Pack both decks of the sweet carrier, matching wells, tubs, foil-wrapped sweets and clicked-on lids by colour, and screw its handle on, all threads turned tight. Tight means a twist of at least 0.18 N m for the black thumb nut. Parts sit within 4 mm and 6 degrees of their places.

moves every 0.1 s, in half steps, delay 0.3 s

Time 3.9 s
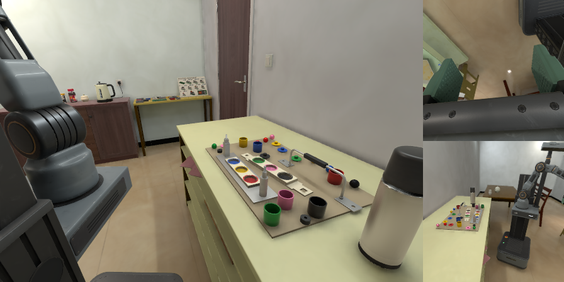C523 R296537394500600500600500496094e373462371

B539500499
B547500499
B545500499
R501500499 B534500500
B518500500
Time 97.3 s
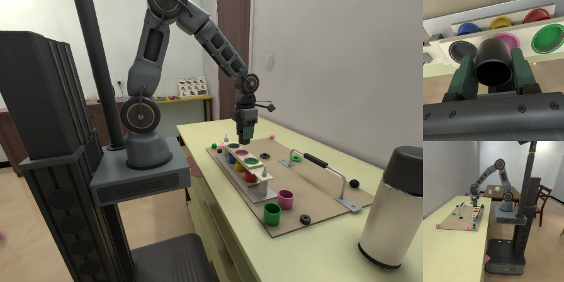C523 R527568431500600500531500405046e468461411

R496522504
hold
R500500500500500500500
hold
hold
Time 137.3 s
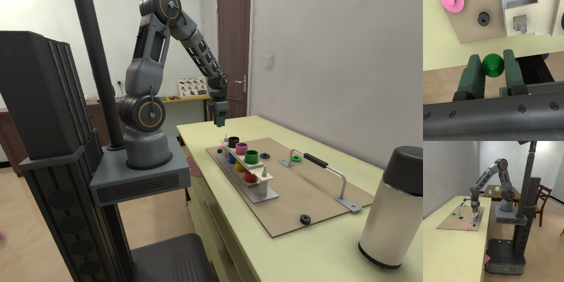C523 R507567467500600501531501405028e462461422

R548502383
R548504383
R548506383
R546510384
R544516390
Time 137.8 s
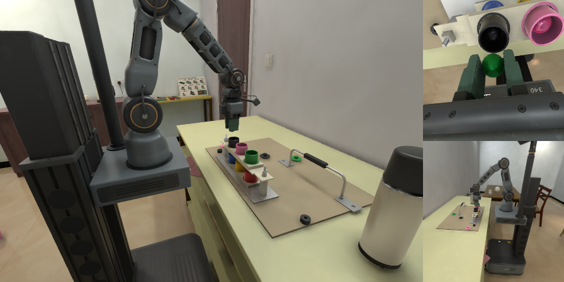C523 R519564437500600501531501405028e461459411

R537526411
R526534437
R516536466
R505530486
R500518497500500500500
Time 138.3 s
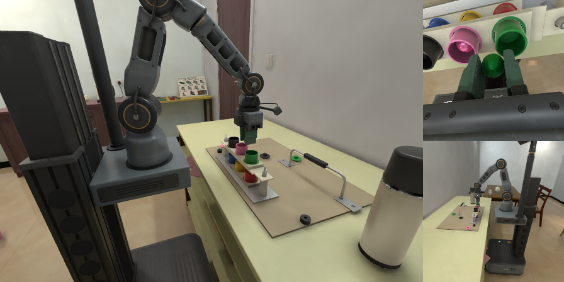C523 R530567409500600501531501405028e467460405

hold
hold
hold
R499500501500500500509
hold
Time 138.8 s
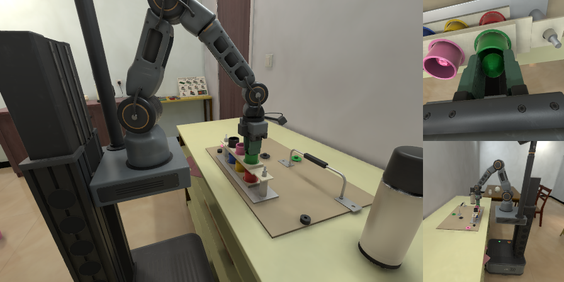C523 R531573405500600501531501405028e473463403

hold
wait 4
R503490506
R506482514500500500497
R517482535
R530488556
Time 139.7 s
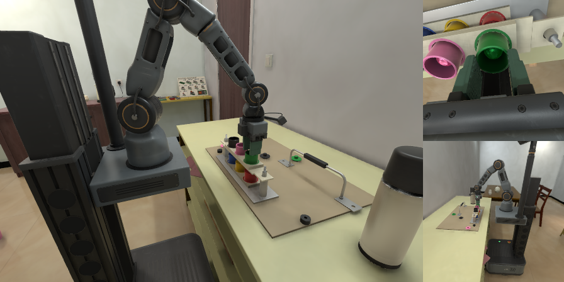C523 R531573405500600501531500405037e473463404

R543494582
R552496599
R554500606
R555502607500500500500
R555512607
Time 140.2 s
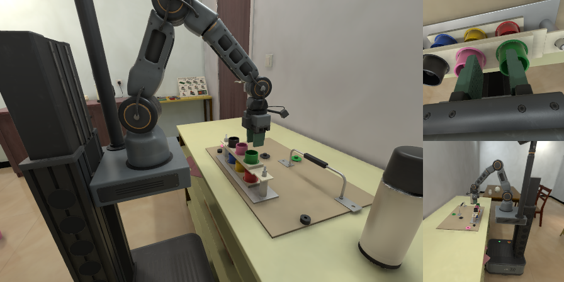C523 R537570416500600500531500405034e475464408

R554526606
R548550595
R540570579
R530586556
R518588531
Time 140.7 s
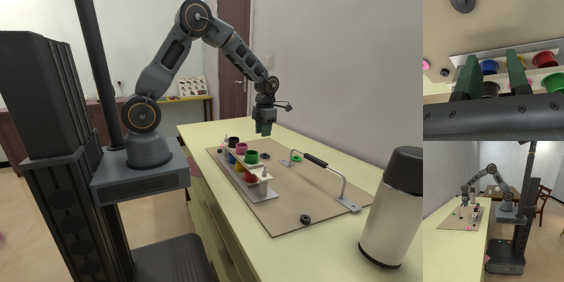C523 R552572444500600500531500405034e488473420

R507572513
R503548503
R500522500
hold
hold
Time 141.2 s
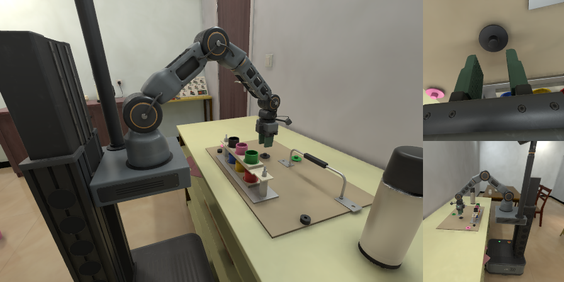C523 R558592457500600500531500405034e500488430

R500500500
R500502500
R501514499
R501528499
R503534500
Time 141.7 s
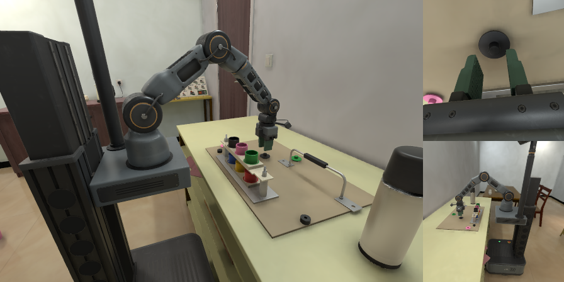C523 R558595458500600500531500405034e501490430

R501532499
R500524500
R500516500500500500475
R500508500
R500504500
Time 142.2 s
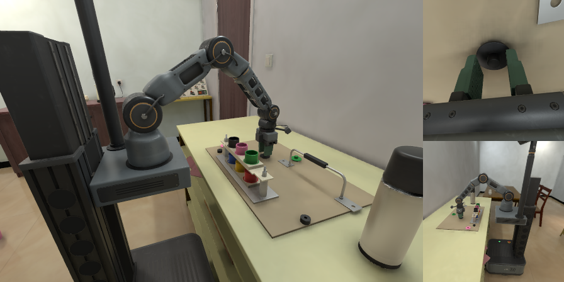C523 R559602457500600500531500405034e503493431

hold
hold
R500500500
hold
hold
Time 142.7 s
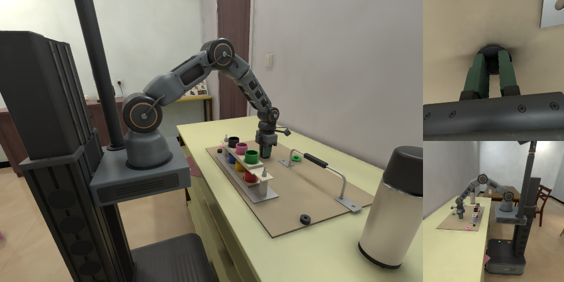C523 R559603457500600500531500405016e504495432

hold
R500484500
R500462500
R499432499
R494410497
R486396495
R477390489
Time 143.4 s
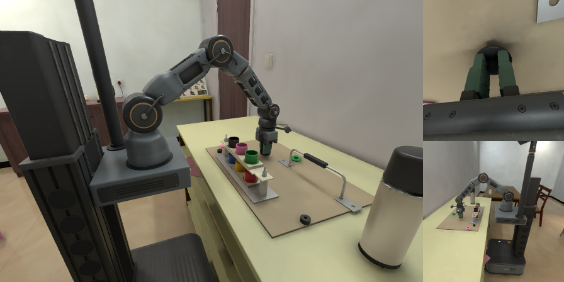C523 R559598457500600500531500405016e503493431

R461396483
R446408476
R426432468
R408458460
R398482456
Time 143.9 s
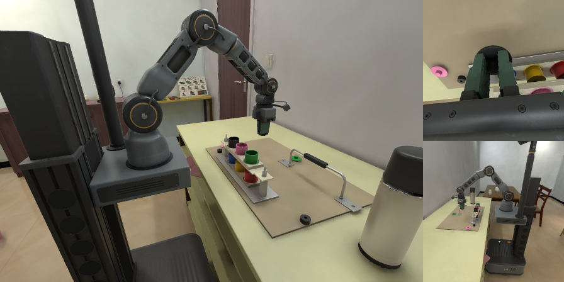C523 R552571455500600500531500405016e490477425

R397500455
R408514460
R426522468
R456528480
R483530492
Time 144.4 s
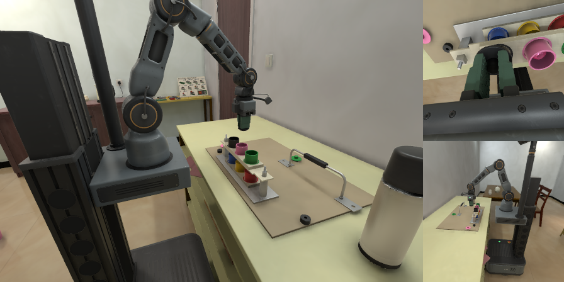C523 R528564444501600500531500405016e470463416

R497522497
hold
hold
hold
R500504500
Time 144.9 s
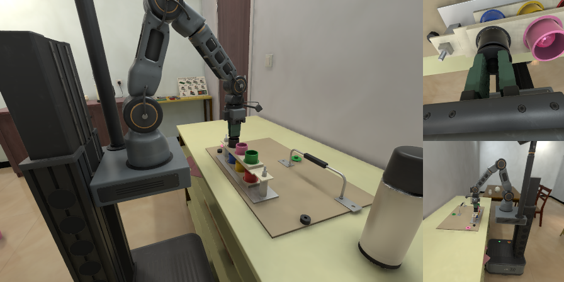C523 R520570441500600500531500405016e466461414

R500510500
R500512500
R500512500
R500514500
R500518500
